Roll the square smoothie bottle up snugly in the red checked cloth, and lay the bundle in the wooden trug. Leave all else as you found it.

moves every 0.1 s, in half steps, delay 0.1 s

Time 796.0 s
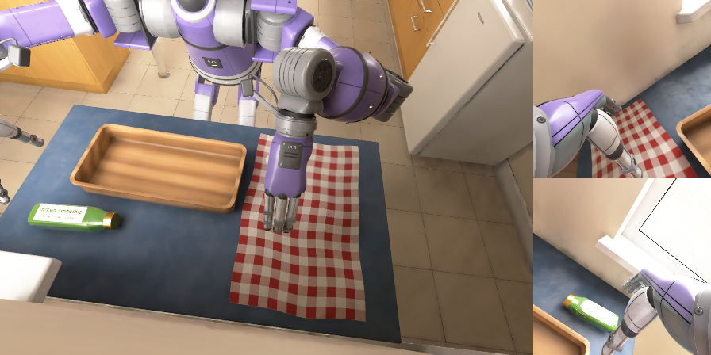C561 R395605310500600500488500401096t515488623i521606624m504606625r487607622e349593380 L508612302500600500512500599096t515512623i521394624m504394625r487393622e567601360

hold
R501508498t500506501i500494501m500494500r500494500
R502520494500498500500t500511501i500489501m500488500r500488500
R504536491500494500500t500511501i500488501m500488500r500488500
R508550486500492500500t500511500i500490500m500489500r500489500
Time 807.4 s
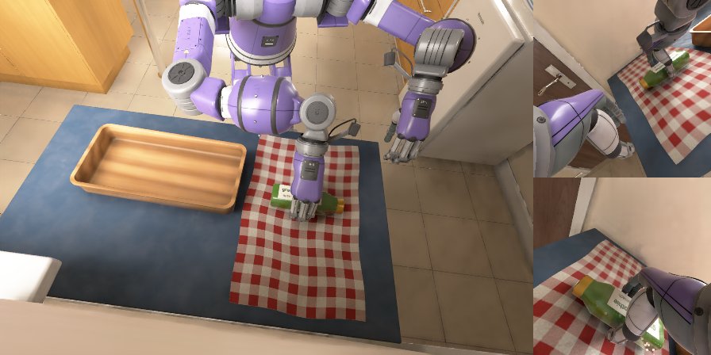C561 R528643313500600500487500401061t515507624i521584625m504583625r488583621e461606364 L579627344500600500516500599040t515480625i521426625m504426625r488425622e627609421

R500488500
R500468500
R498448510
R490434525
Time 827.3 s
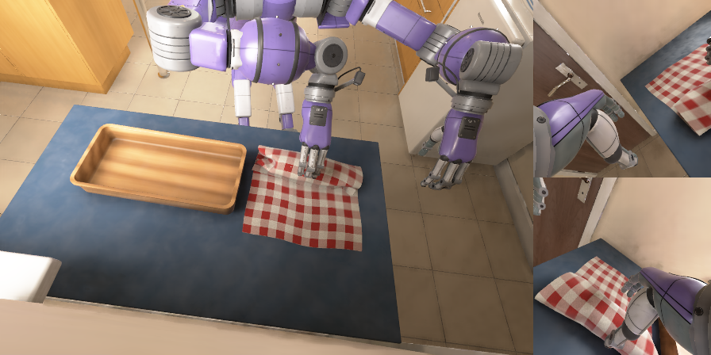C561 R532632338498600492489492401080t515499625i521595625m504594625r487595621e460578366 L595622327500600499517501599070t515496624i521411625m504411626r487410622e622607414

hold
hold
R500522500t500505500i500493500m500494500r500494500
R500544497t500510500i500488500m500489500r500488500
R500546497t500511500i500487500m500488500r500488500
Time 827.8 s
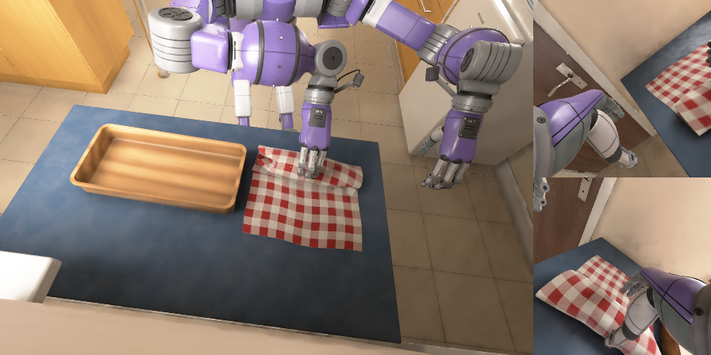C561 R532636337498600492489492401070t515503625i521588625m504589625r487589621e461580365 L595622327500600499517501599070t515496624i521411625m504411626r487410622e622607414

R500534497t500510500i500487500m500488500r500488500
R500520500t500510500i500488500m500488500r500488500
R500506500t500510500i500495500m500495500r500495500
Rt500510500i500495500m500495500r500495500
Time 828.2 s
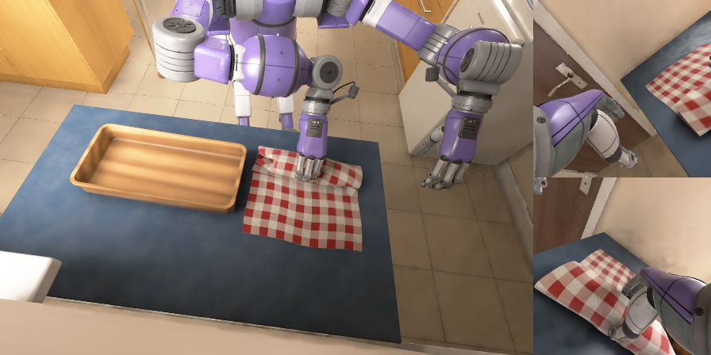C561 R532641337498600492489492401050t515511625i521577625m504576625r487575621e461583365 L595622327500600499517501599070t515496624i521411625m504411626r487410622e622607414

Rt500502500i500498500m501500500r500496500
Rt501507499i500494499m500497499r500495500
Rt501513498i500491499m500496499
Rt501514498
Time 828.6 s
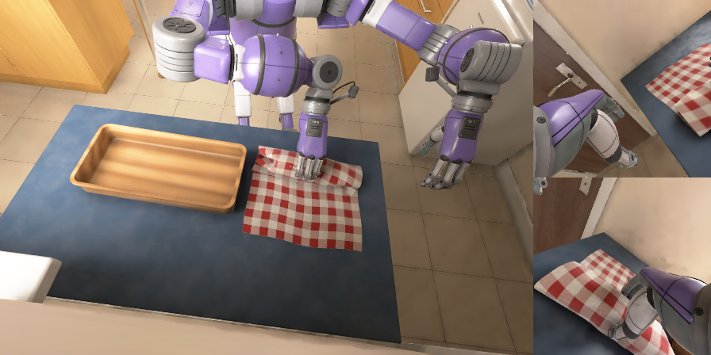C561 R532641337498600492489492401050t515511624i521576625m504575625r487573622e461583365 L595622327500600499517501599070t515496624i521411625m504411626r487410622e622607414

Rt501515499i500491499m500496500r500496500
Rm500495499
hold
Rt501516498i499490498
R501502498503500500500
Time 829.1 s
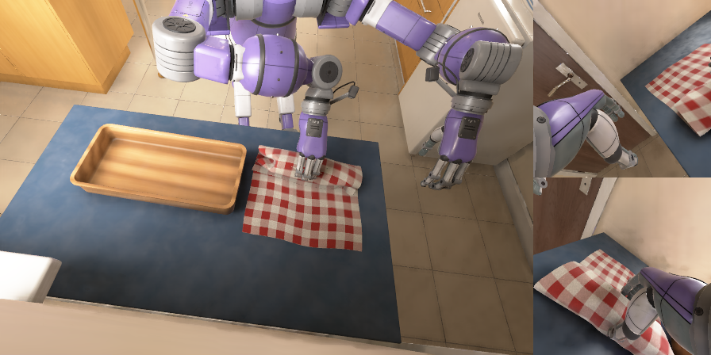C561 R532641337498600492489492401050t515510625i521576626m504574625r487572622e461583365 L595622327500600499517501599070t515496624i521411625m504411626r487410622e622607414

R501500496515500496500
R499498494531500495500
R499494494536500494500i500491499
R500494500536500494500
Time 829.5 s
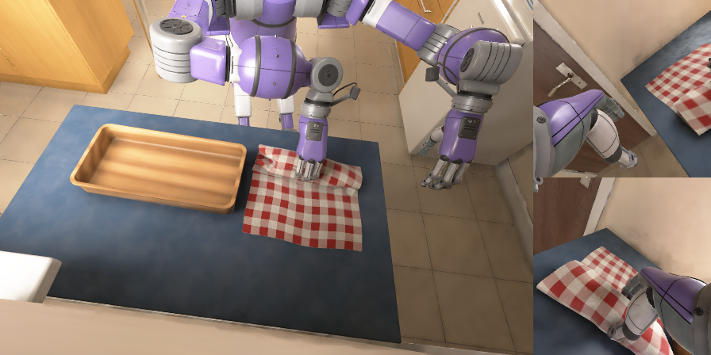C561 R532641337501600507489507401049t516511624i521575625m504574625r487571622e459584365 L595622327500600499517501599070t515496624i521411625m504411626r487410622e622607414

R500494503536500494500
R500494503538500495500r501497499
R499496502539500493500
R500498500536500494500i500490498m500495499
